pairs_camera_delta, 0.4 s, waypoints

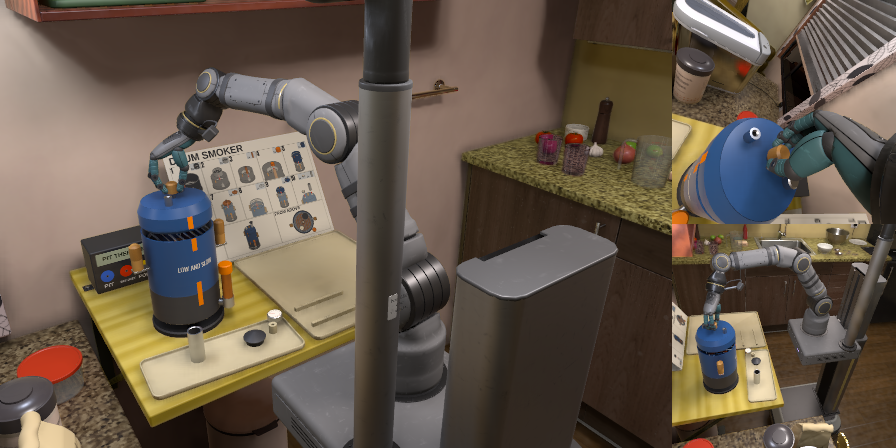R -325 -73 1119, 1 90 43, -100 4 -7, 15, tips 13 25 104, 21 51 105, 5 54 106. Base. Camera 718, 0 -90 -43

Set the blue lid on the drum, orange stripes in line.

position x=+1 y=+7 z=+2 rotation rx=+2.2 ry=-2.9 rz=+0.1 grip=-15 thumb thumb_x=+1 thumb_y=+15 thumb_z=-5 index index_x=-2 index_y=-7 index_z=-2 middle middle_x=+0 middle_y=-9 middle_z=-4 | base forward=+0 left=+0 turn_left=+0.0
